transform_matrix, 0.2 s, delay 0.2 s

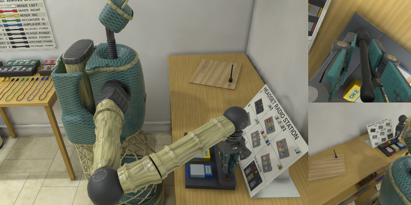R 583 -506 108, 0 0 -100, -95 -32 0, 22. Base. Camera 388 -1216 901, -9 82 -57, 100 8 -5
matrix: 0.319 -0.948 -0.004 0.583 -0.948 -0.319 -0.003 -0.506 0.001 0.005 -1.000 0.108; gripper: 0.022
base: 0.000 0.000 0.000

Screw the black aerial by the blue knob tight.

matrix: 0.911 -0.412 -0.001 0.575 -0.412 -0.911 -0.004 -0.514 0.001 0.004 -1.000 0.107
